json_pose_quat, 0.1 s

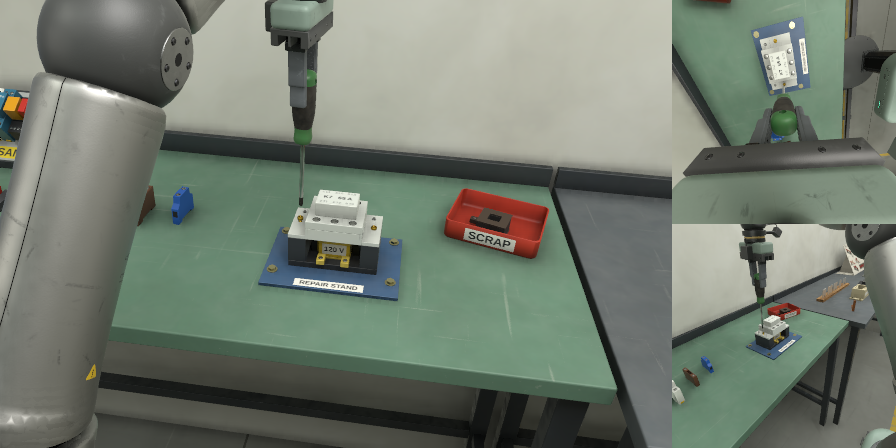R 576 -128 261, 0 0 -100, -99 12 0, 31. Camera -161 -262 535, 84 9 -54, 14 -99 4
{"arm": {"position": [0.576, -0.128, 0.261], "rotation": [0.000, 0.662, -0.749, 0.000], "gripper": 0.031}}

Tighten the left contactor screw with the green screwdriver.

{"arm": {"position": [0.576, -0.127, 0.255], "rotation": [0.000, 0.798, -0.602, 0.001], "gripper": 0.022}}
